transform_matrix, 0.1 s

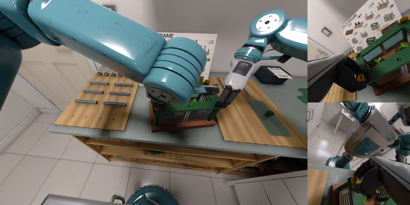R 466 -216 978, 0 1 -100, -82 57 1, 20, tips 15 28 125, 24 64 126, 6 63 126. L 418 17 977, 0 -1 -100, -92 -39 0, 20, tips 14 -28 125, 24 -63 126, 6 -63 126. Base. Head 6 49. Camera 191 8 1254, 66 7 -75, 10 -100 0
right matrix: -0.573 -0.820 -0.003 0.466 -0.820 0.573 0.009 -0.216 -0.006 0.008 -1.000 0.978; gripper: 0.020; thumb: 0.015 0.028 0.125; index: 0.024 0.064 0.126; middle: 0.006 0.063 0.126
left matrix: 0.395 -0.919 0.001 0.418 -0.919 -0.395 -0.011 0.017 0.010 0.003 -1.000 0.977; gripper: 0.020; thumb: 0.014 -0.028 0.125; index: 0.024 -0.063 0.126; middle: 0.006 -0.063 0.126
base: 0.000 0.000 0.000
head: 0.100 0.851

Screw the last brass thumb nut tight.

right matrix: -0.594 -0.805 -0.002 0.466 -0.805 0.594 0.001 -0.216 0.001 0.002 -1.000 0.977; gripper: 0.019; thumb: 0.015 0.027 0.124; index: 0.024 0.065 0.126; middle: 0.006 0.058 0.126
left matrix: 0.370 -0.929 0.000 0.417 -0.929 -0.370 -0.002 0.018 0.002 0.001 -1.000 0.975; gripper: 0.004; thumb: 0.016 -0.040 0.122; index: 0.023 -0.059 0.124; middle: 0.006 -0.059 0.123
head: 0.102 0.848
